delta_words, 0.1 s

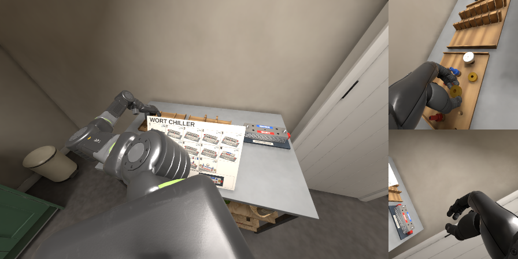R 444 116 71, 14 74 65, -40 -56 72, 14, tips 15 32 124, 24 61 126, 6 62 125, -10 40 66, -21 39 60. L -270 541 615, 0 100 0, -84 0 -55, 22, tips 15 -27 124, 24 -63 126, 6 -64 125, -10 -41 58, -21 -40 52. Base. Head 67 44. Camera 624, -3 71 70, 100 4 0

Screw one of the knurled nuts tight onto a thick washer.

R right 0 tipaway 0t500500500r500500500l500500500 L right 1 up 56 tipaway 0 close 14t502483495i499509498m500509497r500499498l500499499 B500500500
